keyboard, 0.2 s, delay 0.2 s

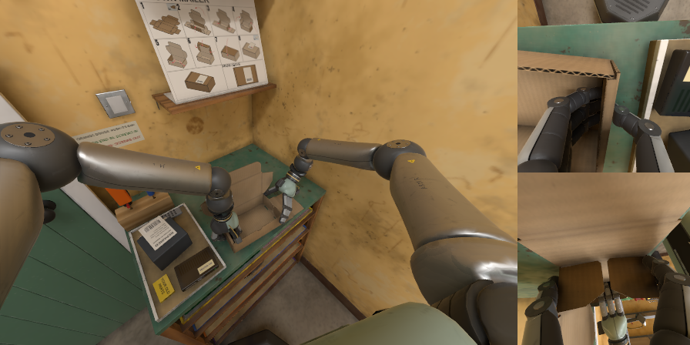R 51 593 449, -56 69 -46, 57 -8 -82, 126, tips 0 -74 145, 23 64 147, 0 80 143, -23 85 140. L -120 605 331, -4 100 6, -83 0 -56, 3, tips 0 11 144, 23 -9 145, 0 -10 145, -23 -10 144. Base. Head -16 41. Camera 1466, 0 66 75, 100 0 0

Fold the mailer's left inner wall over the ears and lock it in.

R> thumb 0 -11 -6 index 0 11 -2 middle 0 7 -6 ring 0 7 -5 L> x3
